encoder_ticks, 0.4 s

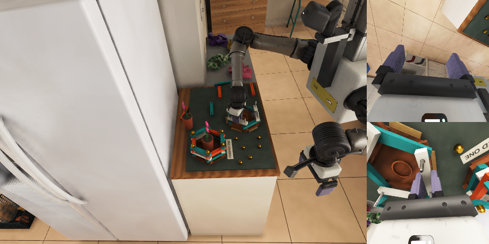R joints 109 21 -120 102 -76 65 116, 496 -62 86, 0 0 -100, 66 75 0, 17. L joints -12 121 23 97 121 -94 18, 429 475 347, 0 0 -100, 0 -100 0, 94. Torso joints 529. Base. Camera 778 807 1036, 1 -70 -71, -98 15 -15
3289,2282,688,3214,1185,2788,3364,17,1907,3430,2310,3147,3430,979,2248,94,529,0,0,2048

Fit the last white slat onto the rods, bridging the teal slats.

3271,2278,678,3212,1165,2772,3372,11,1907,3430,2310,3147,3430,979,2248,94,529,0,0,2048
